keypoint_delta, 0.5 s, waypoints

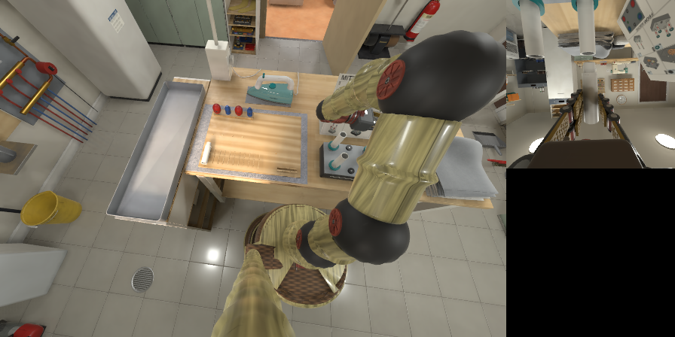R 544 520 395, 98 12 -13, 13 -1 99, 29. Base. Camera 797, 0 92 38, 100 0 0

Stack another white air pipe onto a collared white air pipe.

R499503500505499530497500472 B500500500
